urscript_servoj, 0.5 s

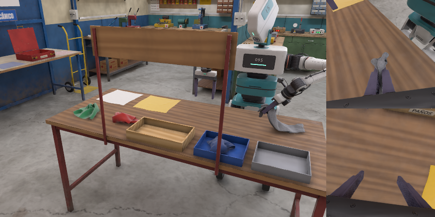R joints 95 59 -83 107 96 -100 51, 434 -286 953, 0 0 -100, -4 -100 0, 102. L joints 101 44 -111 96 134 -65 -79, 415 92 901, -27 -54 -80, -90 44 1, 8. Torso joints 314. Base. Camera 1971 86 1523, -85 -36 -39, -39 92 0
servoj([1.6610, 1.0260, -1.4473, 1.8752, 1.6755, -1.7504, 0.8970]) # right
rq_move(52) # right
servoj([1.7640, 0.7654, -1.9335, 1.6838, 2.3396, -1.1326, -1.3740]) # left
rq_move(240) # left
set_torso([0.314])
set_base([0.000, 0.000, 0.0000])

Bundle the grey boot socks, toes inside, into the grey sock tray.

servoj([1.7420, 0.6513, -1.9709, 1.6971, 2.2695, -1.0032, -1.2629]) # left
rq_move(242) # left
